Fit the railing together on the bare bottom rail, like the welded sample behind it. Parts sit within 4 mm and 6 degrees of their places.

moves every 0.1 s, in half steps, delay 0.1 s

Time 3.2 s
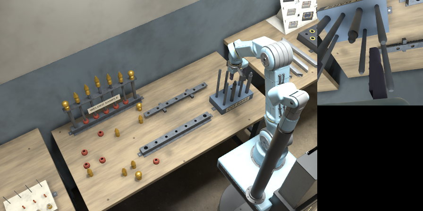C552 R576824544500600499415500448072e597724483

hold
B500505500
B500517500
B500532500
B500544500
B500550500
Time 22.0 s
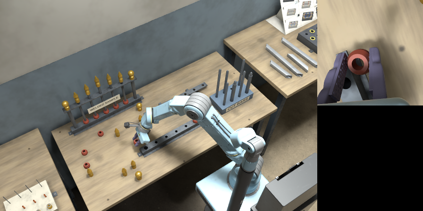C552 R446876487446582479465500594031e525779467

R598492536
R598496534
R596498536
R596498536
R596498536
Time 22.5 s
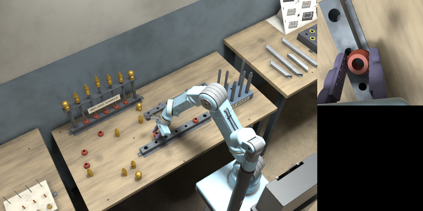C552 R473874496446581479465501593031e541771473

R594498536
R592500536
R584500532
R566502526
R542502518
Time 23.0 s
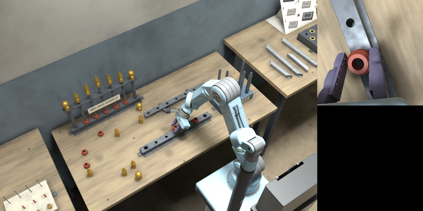C552 R498874506446581479465501593031e554767477

R520500508
hold
hold
hold
R484504494
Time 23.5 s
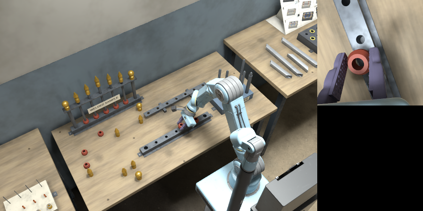C552 R504874508446582479464501593031e556767478

R470510488
R468518486
R476522488
R484520492
R494516496
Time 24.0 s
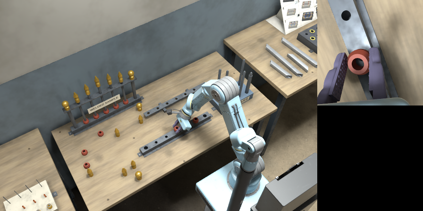C552 R497878505446582479464501593031e552769479

R500514500
R500510502500500500512
R500506500
hold
hold
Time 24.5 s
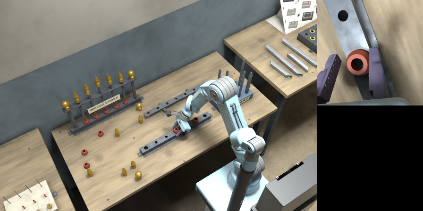C552 R497881505446582479464501593043e551770481

R500498500
R502488504
R502474508
R500464508
R494464506500500500504
R472472504
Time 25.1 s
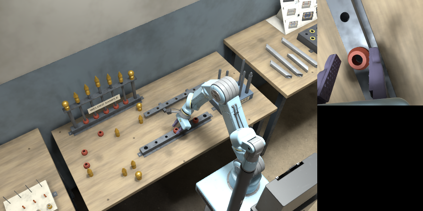C552 R497876506446582479464501593043e553768478

R446482502500502502500
R418486500500504502500
R402486500500506504500
R396486502498506504500
R398484502498506506500
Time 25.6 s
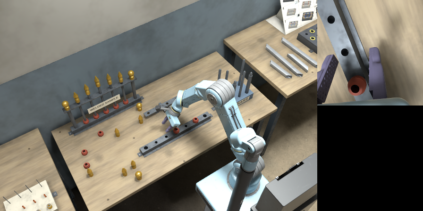C552 R480871507444581480467500594047e546770476

R396482502498506506500
R396480504498506506500
R396480506500508506500
R396480508500508508500
R394486508498508508500
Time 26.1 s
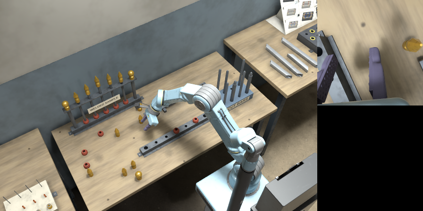C552 R452866508440578482473501596047e532777475

R396496510498508506500
R396506510500506506500
R396516514500506508500
R400526514500506508500
R402534514500506506500
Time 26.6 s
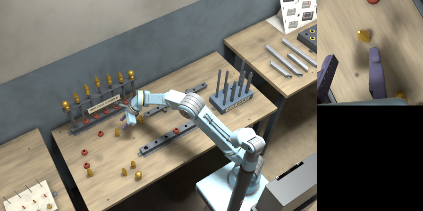C552 R423865510434574485479501598047e515791475

R408538514500506504500
R414538514500506504500
R436528510500504504500
R458518508
R480510506
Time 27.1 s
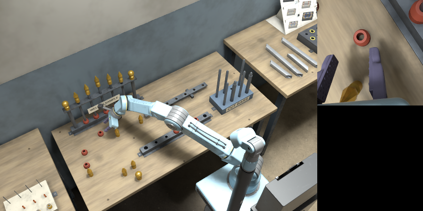C552 R399875513431572488483501599047e500816476

R494506504500500502500
hold
hold
hold
hold
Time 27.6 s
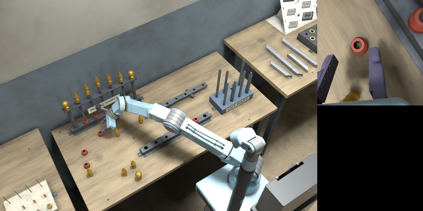C552 R396876514430571488484501599047e498820477

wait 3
R490514496
R478530492
R472544488
R476542488
R482538490
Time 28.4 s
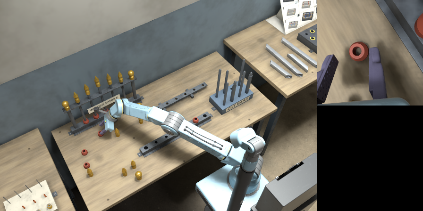C552 R393881513431571488484501599047e496827477

R490530494
R496522496
R498512496
R498508498
hold
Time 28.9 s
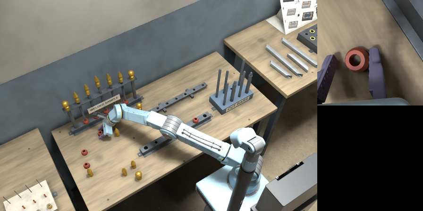C552 R390889511430571488484501599047e494834477

hold
R500498500500500500460
R500498500500500500460
R500500500500500500460
R500500500500500500461
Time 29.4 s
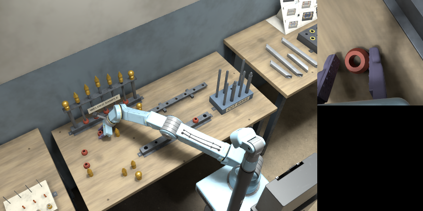C552 R390889511430571488484501599039e494834477

hold
hold
R502496500
R504476502
R508452502
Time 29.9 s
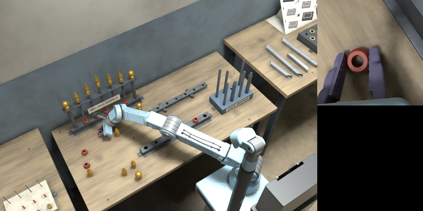C552 R390889511430571488484501599031e494834477

R524440504
R544438506
R564442510
R578450514
R588458516
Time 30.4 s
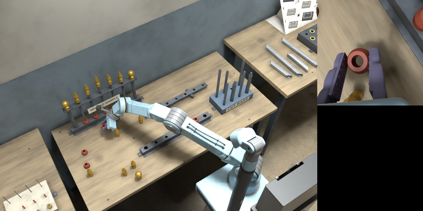C552 R399874512430571488484500599031e501814476

R594464516500498500500
R598474514
R600482514498498498500
R602488510
R602496506500498500500e564448504
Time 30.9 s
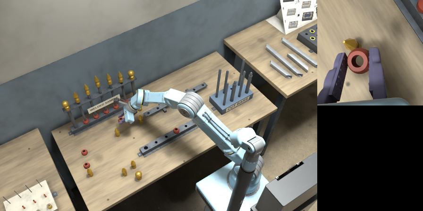C552 R425865516430571488483500598031e518791479

R602502504500498500500
R604510502
R602516500500498498500
R600520498
R602520498498498500500
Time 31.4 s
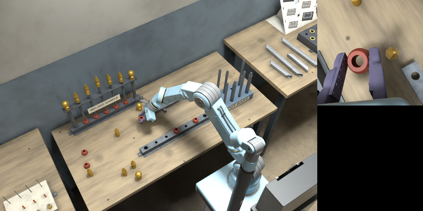C552 R453866517431571487481500598031e536779481

R604518498
R600516498500498500500
R600516498
R602514500
R602512502
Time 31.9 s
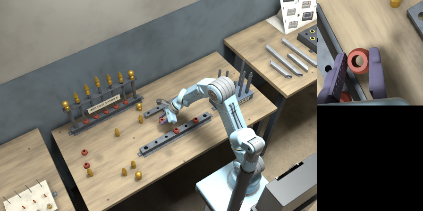C552 R481871516431571486480500598031e551772483

R604510502
R602508502500498500500
R598506502
R590506504
R568504502
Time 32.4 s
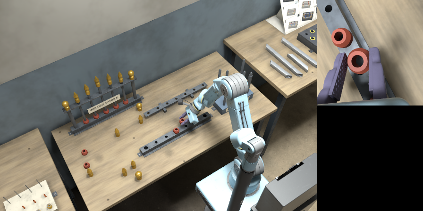C552 R509873516430570485479500598031e564768484

R544502502
R522502502
hold
hold
hold
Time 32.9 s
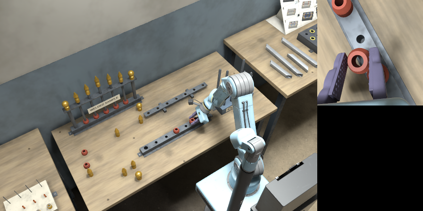C552 R520874517431570485479500598031e569768485

R482504496
R466508490
R462514488
R468518490
R478520494
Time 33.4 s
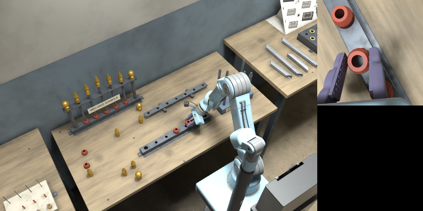C552 R513876515431571485479500598031e566769485

R490518498
R498514500
R500510500500498500512
hold
R500502500
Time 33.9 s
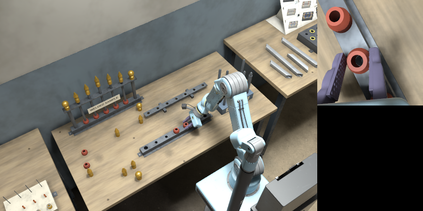C552 R511880514431570485478500598037e563771489

hold
R500498500
R502488504
R504476508
R504468508
R498466504500500500504
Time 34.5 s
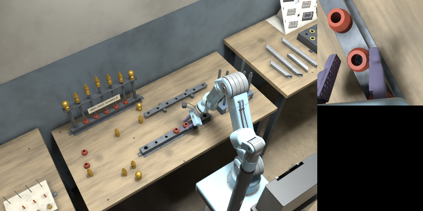C552 R512878515431570485478500598043e564770487

R476476496
R452488488
R426498482498502502500
R410500478
R398502474500502504500
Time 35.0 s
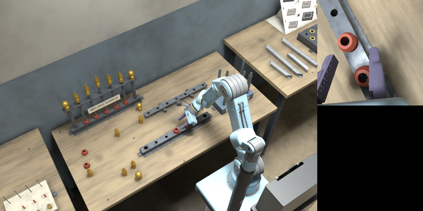C552 R502873513430570485479501598047e561768483

R400500472
R400502474500502504500
R400500476
R400500476498502504500
R400500476498502506500
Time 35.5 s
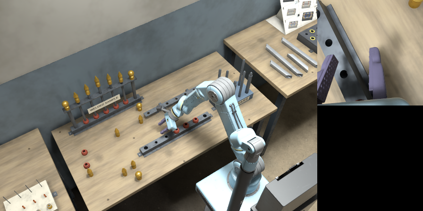C552 R474873506428568485480500598047e547773481

R398500476500502506500
R398500478500502506500
R402498478
R400500480500502504500
R398500478500502506500
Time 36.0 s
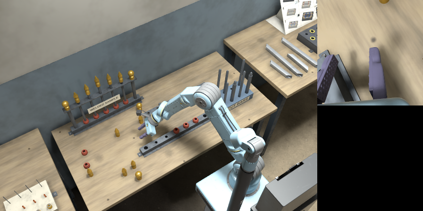C552 R447873500425565486482501598047e533780480

R398500478500502506500
R398500478500502506500
R400502478500502506500
R400502480
R400504480500502504500
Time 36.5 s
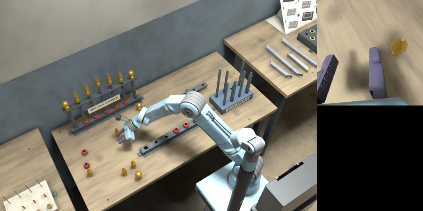C552 R419874493422561487484500599047e517791476

R398504478500502504500
R400504480500500504500
R404504480500500504500
R412506484500502504500
R432504486
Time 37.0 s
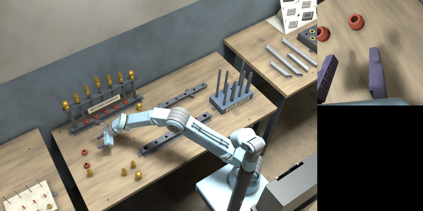C552 R391875487420559487484500599047e500808467

R456504492
R478500498
hold
hold
hold
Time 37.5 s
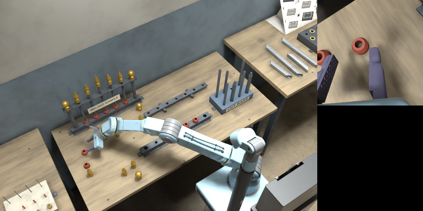C552 R380875484419558488485500599047e493819462

R486516498
R470530492
R464542488
R468540488
R476540492
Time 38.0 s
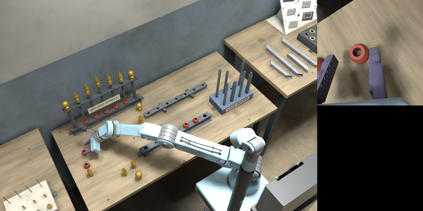C552 R374882482419558488485500599047e489829461

R486532494
R494522494
R498516496
R498508498
hold
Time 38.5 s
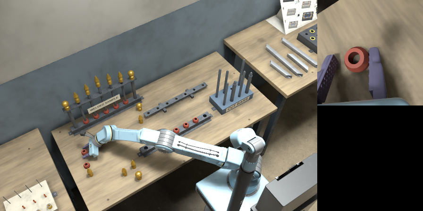C552 R371889481419558488485500599047e487839460

R500500500
R500500500500500500460
R500500500500500500460
R500500500500500500460
R500500500500500500466
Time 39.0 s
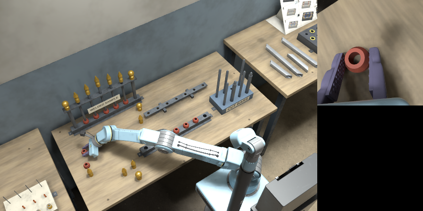C552 R371889481419558488485500599031e487840460

hold
hold
R502498500
R506488502
R514480504
R534478506
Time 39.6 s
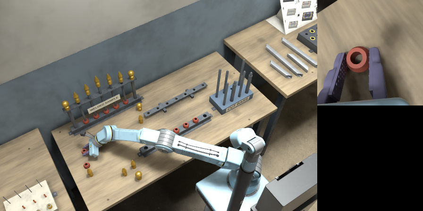C552 R372889481419558488485500599031e487838460

R552486508498502500500
R568488510
R578490510500502500500
R584488510500504500500
R586490508e562432558
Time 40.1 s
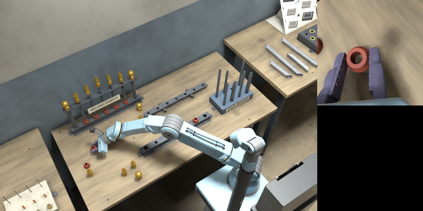C552 R387884483419557489487500599031e497816469

R582492508500502498500e552438532
R586490510e544436502
R596488514500504500500
R600486516500506500500
R598484516500506500500
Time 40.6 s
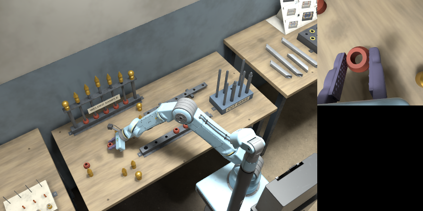C552 R411881486419558491489500599031e511797475

R598484518500506500500
R600484518500506500500
R598484518498506500500
R598484518498506500500
R600486518500506500500
